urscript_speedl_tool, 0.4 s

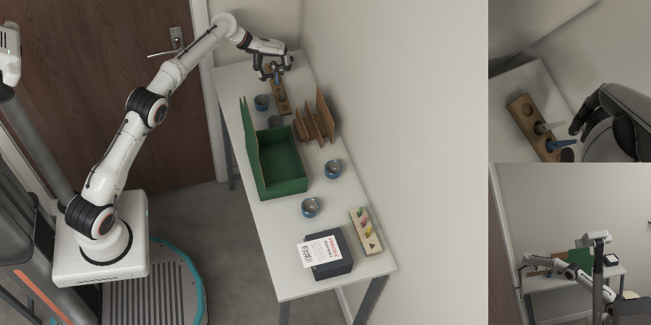R 65 1490 1336, 25 90 -36, 92 -11 37, 10, tips 24 44 154, 25 90 156, 9 61 105, -14 57 94, -31 55 84. Base. Camera 1541, -3 84 55, 100 4 0

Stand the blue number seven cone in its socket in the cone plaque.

speedl(in_tool([0.006, -0.001, 0.012, 0.00, 0.00, 0.00]), a=5)
rq_move(236)
set_thumb([0.000, 0.000, 0.000])
set_index([0.000, 0.000, 0.000])
set_middle([0.000, 0.000, 0.000])
set_ring([0.000, 0.000, 0.000])
set_little([0.000, 0.000, 0.000])
set_base([0.000, 0.000, 0.000])
